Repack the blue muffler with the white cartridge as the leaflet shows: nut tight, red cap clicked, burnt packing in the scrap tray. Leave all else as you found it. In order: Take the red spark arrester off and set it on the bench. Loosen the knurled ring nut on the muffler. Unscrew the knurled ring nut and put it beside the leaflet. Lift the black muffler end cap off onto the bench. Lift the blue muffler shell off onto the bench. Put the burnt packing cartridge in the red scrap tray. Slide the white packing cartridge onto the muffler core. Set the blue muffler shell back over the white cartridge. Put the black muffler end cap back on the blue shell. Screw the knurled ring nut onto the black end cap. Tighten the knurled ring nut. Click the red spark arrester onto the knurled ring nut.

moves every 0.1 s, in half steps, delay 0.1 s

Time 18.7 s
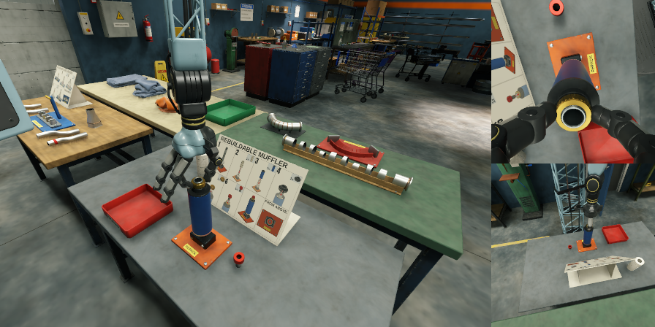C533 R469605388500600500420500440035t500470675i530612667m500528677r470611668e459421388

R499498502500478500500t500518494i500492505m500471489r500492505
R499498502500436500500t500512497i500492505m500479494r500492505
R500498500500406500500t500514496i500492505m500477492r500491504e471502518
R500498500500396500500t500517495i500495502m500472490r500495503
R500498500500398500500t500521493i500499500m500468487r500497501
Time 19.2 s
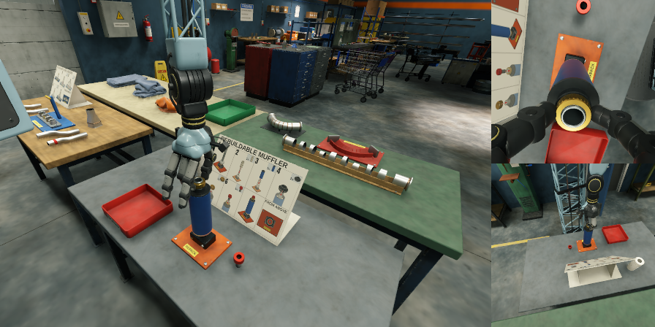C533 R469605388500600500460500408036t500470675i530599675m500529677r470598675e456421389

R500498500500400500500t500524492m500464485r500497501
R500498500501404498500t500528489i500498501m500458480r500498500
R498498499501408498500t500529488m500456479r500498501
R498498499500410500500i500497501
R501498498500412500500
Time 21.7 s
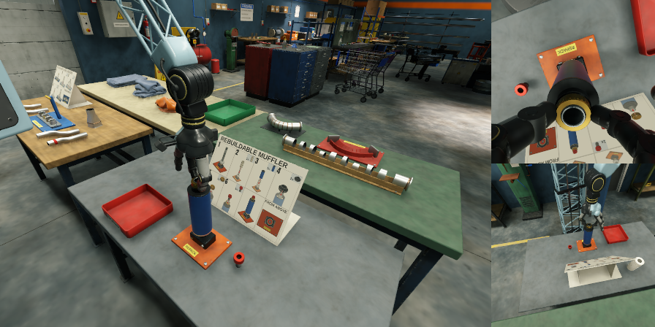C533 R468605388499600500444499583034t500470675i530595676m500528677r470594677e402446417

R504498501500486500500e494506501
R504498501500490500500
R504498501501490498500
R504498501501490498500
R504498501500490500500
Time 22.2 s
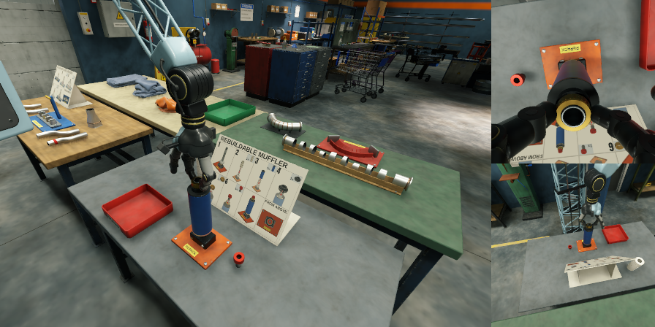C533 R468605388499600500433499574034t500470675i530595676m500528677r470594677e400448417

R504498501498490499500
R504498501498488499500
R503498502500488500500
R504498501500490500500
R504498501501490498500e482516504
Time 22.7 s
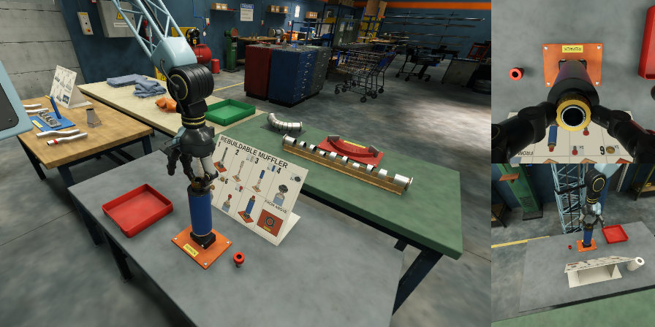C533 R468605388499600500424499566034t500470675i530595676m500528677r470594677e399449417

R503500500501490498500e460540510
R504498501498490499500e443556512
R504500501498490499500e427578513
R504502498500490500500e413602512
R504498501501488498500e409618504
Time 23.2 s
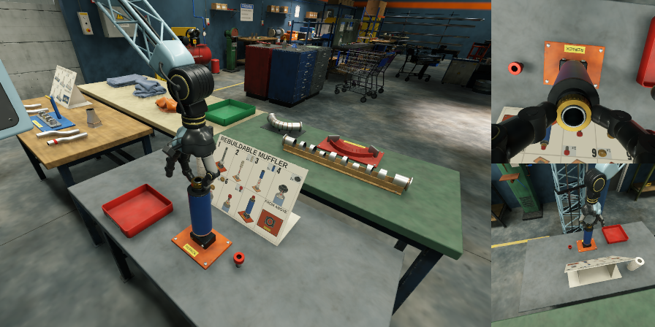C533 R468605388499600500418499557034t500470675i530595676m500528677r470594677e387460420

R504498501501488498500e408628495
R506500499501490498500
R504498501501490498500e432628481
R506500502501490498500e429650471
R506498502500488497500e434658462
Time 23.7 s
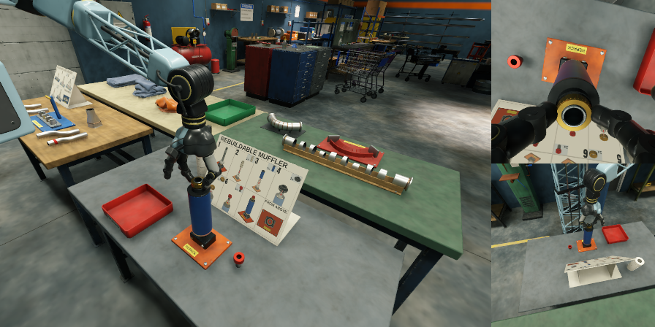C533 R468605387499600500412499548034t500471675i530595676m500529678r470594677e368489419

R503498502500486497500e449640458
R505498504501490498500e470590470
hold
Re498512496
hold
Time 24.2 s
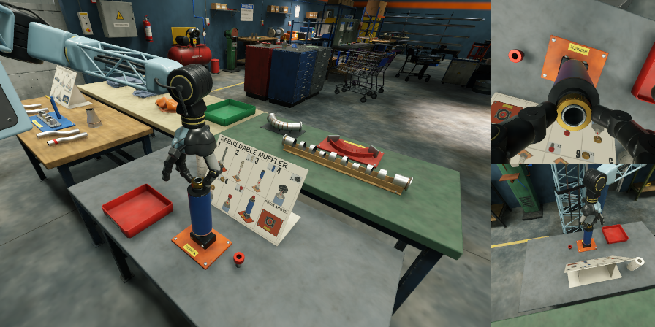C533 R468605387499600500409500541034t500471675i530595676m500529678r470594677e357517411

hold
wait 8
R506496505t500519494m500469488
R509494504t500504499m500492498
Rt500499500m500500501
R508494503500506497500m500499500
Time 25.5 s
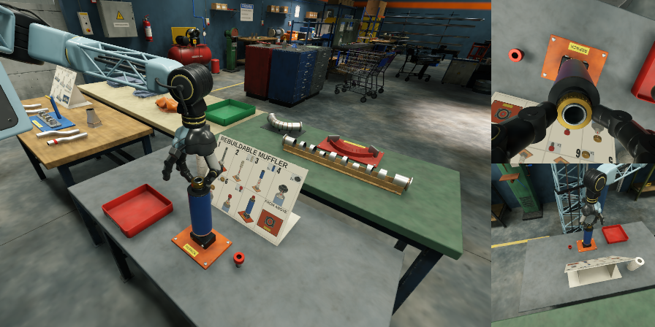C533 R469604388499600500409500540036t500471675i530595676m500530679r470594677e357518411

R504496501500528497500t500498500m500499499e502484504
R501500498500554500500t500498500m500499499e507472510
R501502498500574500500t500496500m500501499
R501502498500582500500t500492500i500512494m500507499r500513493e513452515
R500498500500580500500t500489500i500519489m500511499r500517491e513458513
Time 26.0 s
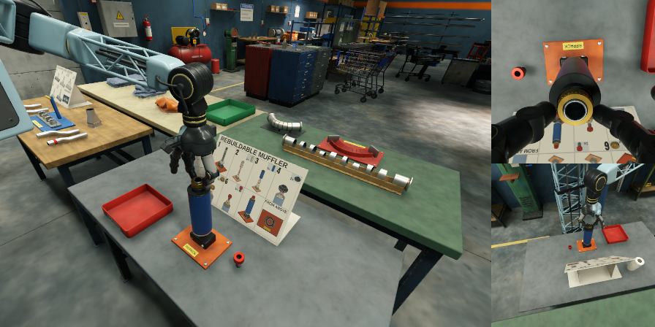C533 R469604388500600500434500575041t500468675i530595676m500533678r470594677e359511413

R498498499500574500500t500487501i500520488m500512500r500517490
R501500498500554500500t500489501i500516489r500516489
R501500498500524500500i500512491r500513490
R500500500i500508493r500511491
Re497506498
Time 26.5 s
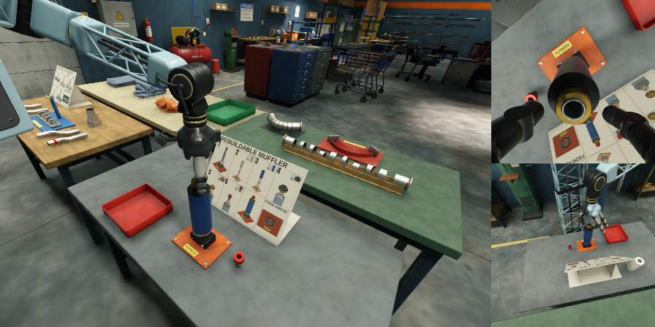C533 R470604388500600500476500597068t500454676i530621660m500545678r470619661e362502416

Rr500504497
Ri500502499
R500500500
R502500504 B498500500
R504500508 B496500500
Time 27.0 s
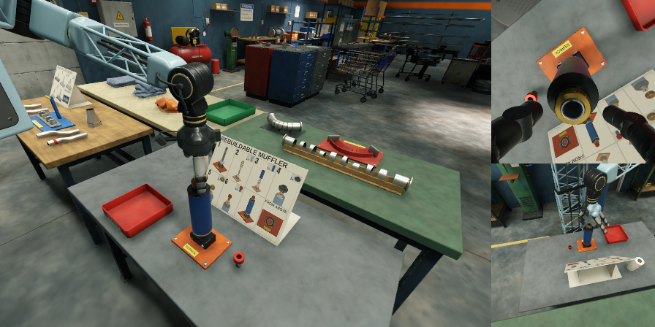C533 R469604388500600500475500597069t500453676i530625657m500545678r470625657e362503416

R504498511 B494500500
R506498515 B492500500
R508500519 B489500500
R509500522e504502501 B488500500
R510500523e504504501 B487500500
